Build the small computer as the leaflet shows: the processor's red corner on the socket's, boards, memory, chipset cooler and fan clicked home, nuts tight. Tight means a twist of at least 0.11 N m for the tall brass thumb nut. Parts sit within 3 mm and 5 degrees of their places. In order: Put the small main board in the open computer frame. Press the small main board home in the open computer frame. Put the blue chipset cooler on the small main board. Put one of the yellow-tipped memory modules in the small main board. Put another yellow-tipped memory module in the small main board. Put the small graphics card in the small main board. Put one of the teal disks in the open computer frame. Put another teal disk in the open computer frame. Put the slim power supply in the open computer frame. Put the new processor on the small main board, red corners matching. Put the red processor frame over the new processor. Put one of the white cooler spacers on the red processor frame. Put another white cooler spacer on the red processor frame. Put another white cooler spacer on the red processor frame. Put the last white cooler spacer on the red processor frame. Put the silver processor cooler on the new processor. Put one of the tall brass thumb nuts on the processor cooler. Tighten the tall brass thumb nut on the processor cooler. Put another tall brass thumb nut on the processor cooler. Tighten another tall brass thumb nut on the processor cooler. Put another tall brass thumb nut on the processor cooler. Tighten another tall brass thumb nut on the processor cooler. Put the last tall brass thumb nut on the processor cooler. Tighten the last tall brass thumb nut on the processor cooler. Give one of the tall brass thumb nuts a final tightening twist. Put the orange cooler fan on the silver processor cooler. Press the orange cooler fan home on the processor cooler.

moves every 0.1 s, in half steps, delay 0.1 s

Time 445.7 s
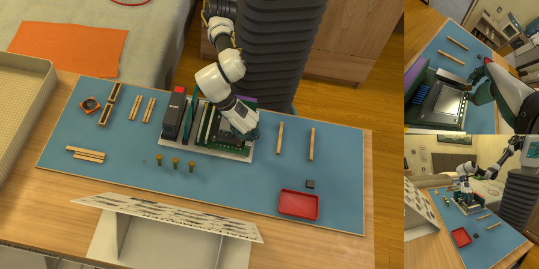C556 R545752421499600500598501479022t515528624i524565625m506566625r490540563l479539559e529711501

R503496503501422497500r500500502
R502496504500432500500r500500502
R502494504500452500500
hold
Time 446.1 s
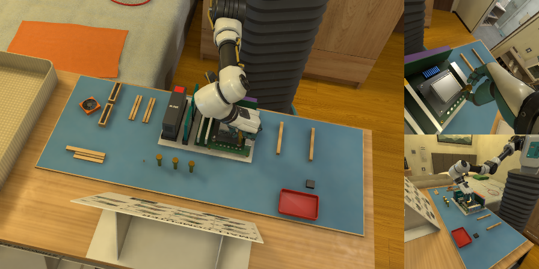C556 R545752421501600500596499527022t515528624i524565625m507566625r490540566l479539560e534696488

R502496504501496502500
hold
hold
R502496504500502500500t500505500i500495500m500496501
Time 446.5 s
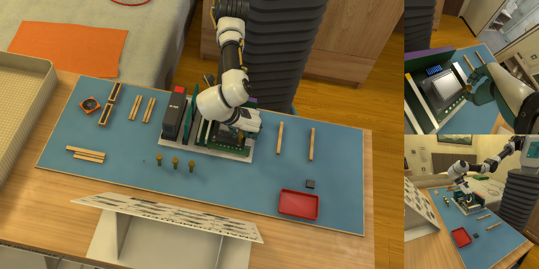C556 R545752421500600501596500528022t515528624i524565625m507566625r490540566l479539560e535695488

R502496504500504500500
R502496504498506501500t500505500i500495500m500495500
R502496504498506501500t500505500i500495500m500494500
R502496504500504500500t500500499i500495500m500494500
